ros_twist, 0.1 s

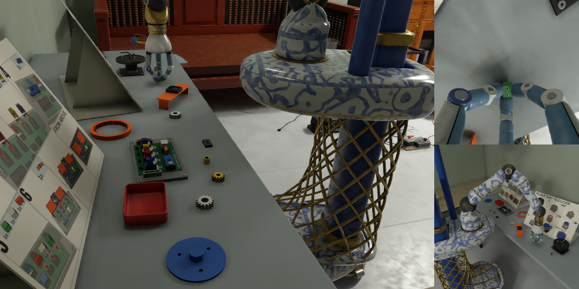R 494 -179 22, -1 0 -100, -75 -66 1, 7, tips 0 -12 145, 11 7 145, -8 4 144. Base. Camera 290 1082 427, 0 -89 -46, -100 -1 3

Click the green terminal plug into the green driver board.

twist: {linear: {x: 0.000, y: 0.000, z: 0.063}, angular: {x: 0.00, y: 0.00, z: 0.00}}
gripper: {position: 0.000}
thumb: {thumb_x: 0.000, thumb_y: 0.000, thumb_z: 0.000}
index: {index_x: 0.000, index_y: 0.000, index_z: 0.000}
middle: {middle_x: 0.000, middle_y: 0.000, middle_z: 0.000}
cmd_vel: {linear: {x: 0.000, y: 0.000}, angular: {z: 0.00}}
